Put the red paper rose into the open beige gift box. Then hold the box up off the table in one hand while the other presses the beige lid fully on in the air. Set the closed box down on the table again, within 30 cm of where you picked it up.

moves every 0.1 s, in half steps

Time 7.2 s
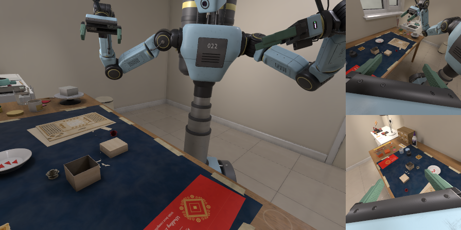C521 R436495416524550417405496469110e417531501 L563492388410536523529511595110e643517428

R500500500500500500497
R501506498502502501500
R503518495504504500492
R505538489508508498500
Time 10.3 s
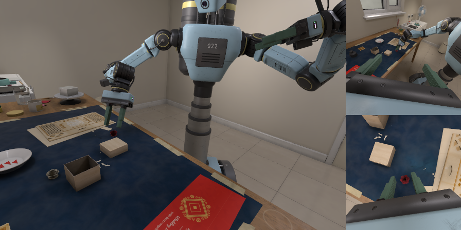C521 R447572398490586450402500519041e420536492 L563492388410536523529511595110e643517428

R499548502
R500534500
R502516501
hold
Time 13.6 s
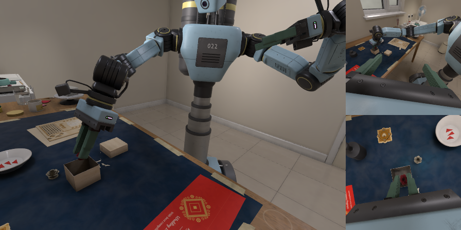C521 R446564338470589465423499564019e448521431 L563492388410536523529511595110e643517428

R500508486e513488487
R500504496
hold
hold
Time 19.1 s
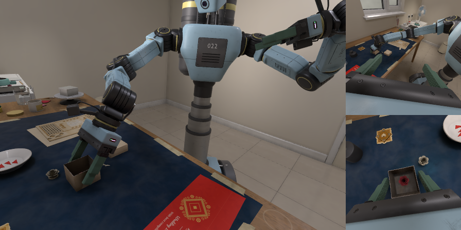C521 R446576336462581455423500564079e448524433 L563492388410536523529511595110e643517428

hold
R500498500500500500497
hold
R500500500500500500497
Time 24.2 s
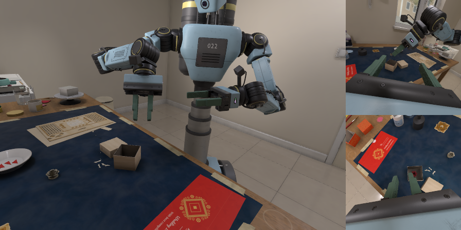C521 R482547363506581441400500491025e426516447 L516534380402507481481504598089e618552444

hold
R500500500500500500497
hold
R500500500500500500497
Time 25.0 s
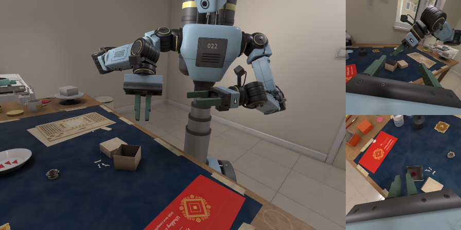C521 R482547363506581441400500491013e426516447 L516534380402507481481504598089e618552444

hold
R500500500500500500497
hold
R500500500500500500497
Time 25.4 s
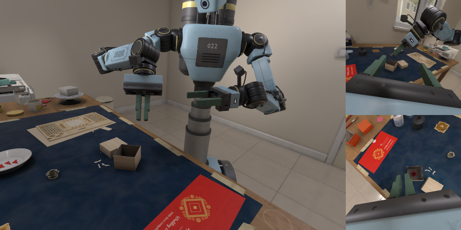C521 R482547363506581441400500491004e426516447 L516534380402507481481504598089e618552444

hold
R498502499500502500540
R493510496500504500540
R486522489500506500540
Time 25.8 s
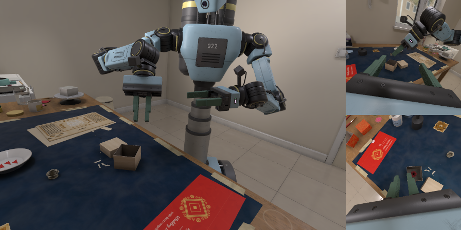C521 R481549362505581441400500493028e427517448 L516534380402507481481504598089e618552444

R475540479502512501540
R470552473502516501540
R466556471502516501529
R470548473500514500518
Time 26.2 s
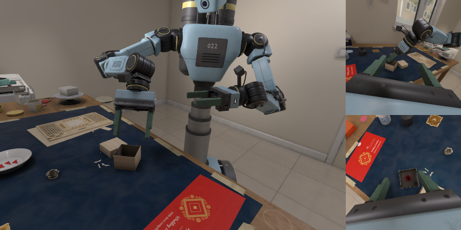C521 R474560356498582442400500503082e429520447 L516534380402507481481504598089e618552444

R479534482500512500500
R488520490
R495508497500502500500
hold
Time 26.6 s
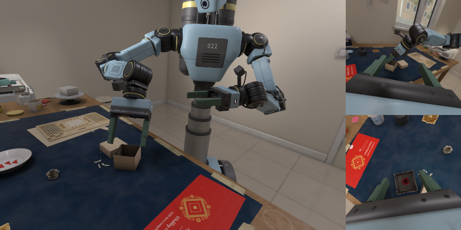C521 R472563354496582443400500508082e430522446 L516534380402507481481504598089e618552444

hold
R500512500500500500497
R499526502
R499542502
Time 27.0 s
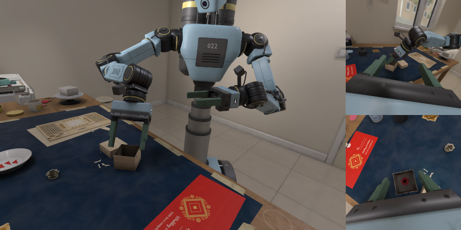C521 R472567354496582443400500508079e431523447 L516534380402507481481504598089e618552444

R500548500
R500544500501500503500
R500532500
R502516501500500500500
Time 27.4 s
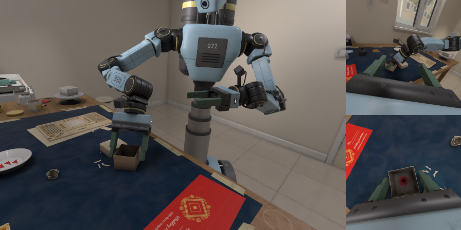C521 R472576354495582443400499508079e432527447 L516534380402507481481504598089e618552444

R499506502
hold
R500500500500500500497
hold
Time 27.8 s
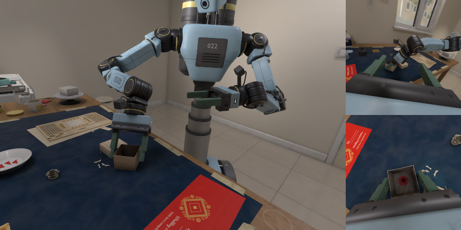C521 R472576354495582443400499508076e432527448 L516534380402507481481504598089e618552444

R500500500500500500497
hold
R500500500500500500497
hold
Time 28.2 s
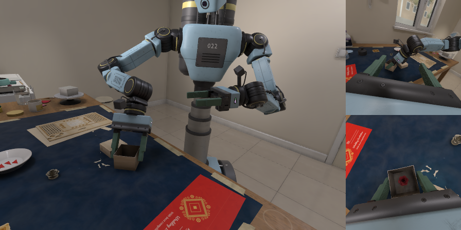C521 R472576354495582443400499508070e432527448 L516534380402507481481504598089e618552444

R500500500500500500497
hold
R500500500500500500497
hold
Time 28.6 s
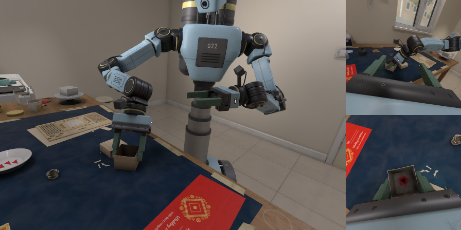C521 R472576354495582443400499508064e432527448 L516534380402507481481504598089e618552444

R500500500500500500497
hold
R500500500500500500497
hold
R500500500500500500497
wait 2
R501488498500498500500 L498502499
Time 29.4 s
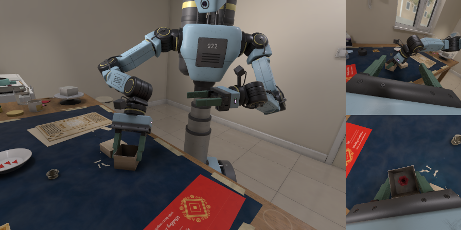C521 R472576354495582443400499508060e432527448 L516534380402507481481504598089e618552444

R503474499499494497500 L494506498501498503500
R511452505499488497500 L488510500501496503500
R521438516500482500500 L484516499501496503497
R537428528500478500500 L479520496501494503497
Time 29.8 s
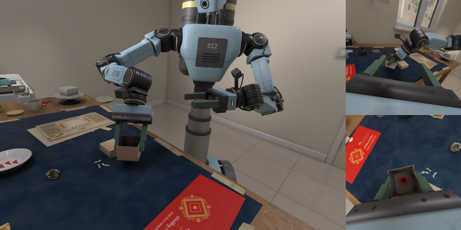C521 R474567356500582442400500499060e430523448 L514537380402505479479503598089e616553445

R549428538500476500500 L473524494501492506500
R555428544500476500500 L469526497503492507500
R555430544501476498500e489470495 L472528496503492507500
R550436541501478498500 L476522497502492504500
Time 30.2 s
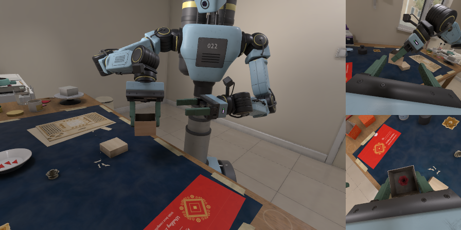C521 R485551365511581443402500482060e426518448 L508542379404501473473501596086e610556448

R544444535502480501500 L481518497501494503500
R532458525500486500500 L488512497499496502500
R519474515500492500500 L494508498
R507490507
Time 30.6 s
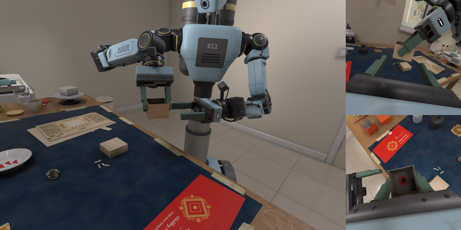C521 R492542371517582445404500471060e426514447 L505545379405500470470500595086e607557450

R504496500501498498500
L500500500
R500500500500500500500
L497500501502500501497
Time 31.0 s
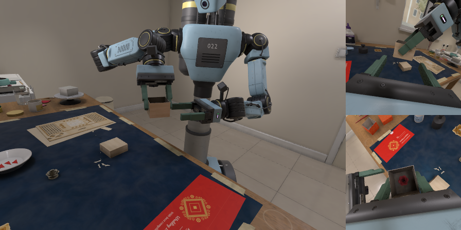C521 R492541372517582445405500470060e426514447 L505545379405500470470500595086e606557450

L486500496502500501497
L473498490500500500497
L455496485
L439498480501500498500
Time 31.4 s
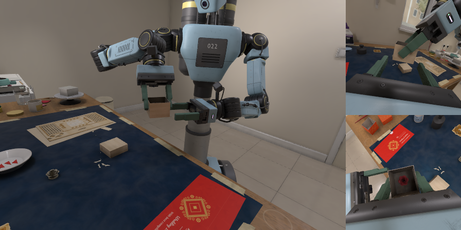C521 R492541372517582445404500470060e426514447 L500545377405500470470500595080e601556448

L434500481
L440500483500498500496
L453500484
L467500488
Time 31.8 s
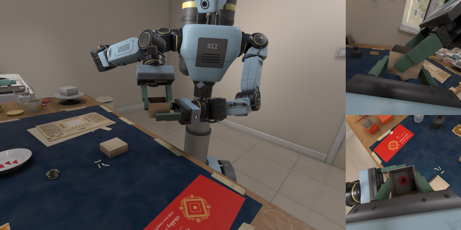C521 R492541372517582445404500470060e426514447 L486545373405500470470500595076e589551444

L484502495501500498500
L496500500
hold
L500500500500500500497
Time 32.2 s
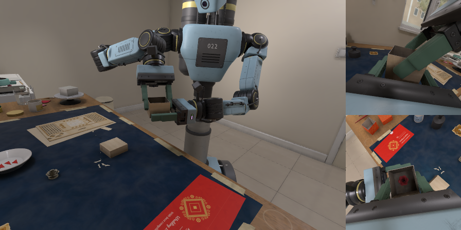C521 R492541372517582445404500470060e426514447 L484545372405501470470499595076e587550444

hold
L500500500500500500497
hold
L500500500500500500497
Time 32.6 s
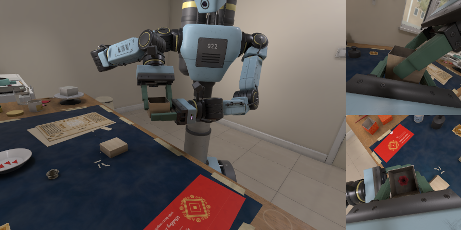C521 R492541372517582445404500470060e426514447 L484545372405501470470499595070e587550444

hold
L500500500500500500497
hold
L500500500500500500497
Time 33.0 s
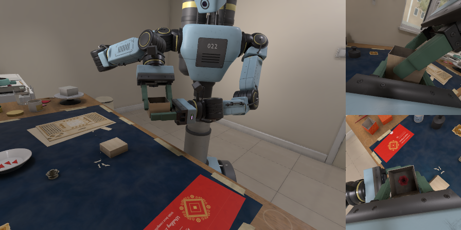C521 R492541372517582445404500470060e426514447 L484545372405501470470499595064e587550444

hold
L500500500500500500497
hold
L500500500500500500497
hold
L500500500500498500497
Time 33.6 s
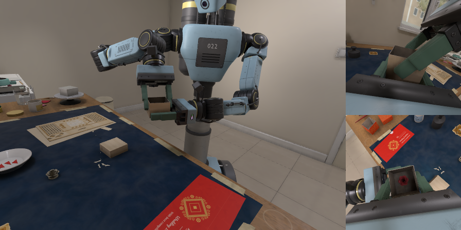C521 R492541372517582445405500470060e426514447 L484545372404501470470499596061e587550444

hold
L500500500500500500497
hold
L500500500500498500497
